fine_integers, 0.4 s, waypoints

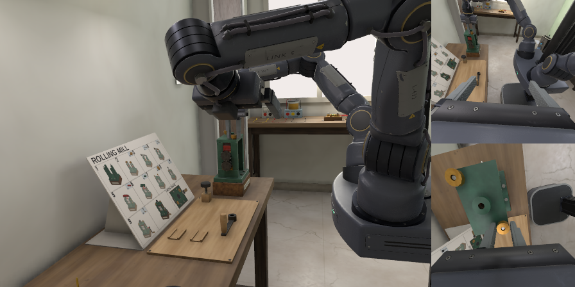R 531 -270 234, -1 1 -100, -99 13 1, 28. L 358 350 389, -15 -87 -47, -99 16 2, 110. Base. Camera 232 996 459, 28 -94 -19, -96 -27 -5
53095,-26956,23370,-20727,23579,160,2844,35803,34962,38869,14154,-16444,8262,11000,0,0,0

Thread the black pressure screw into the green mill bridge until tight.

53095,-26956,23970,-20734,23582,162,3918,35841,34954,38866,14155,-16454,8267,11000,-9,-10,-4
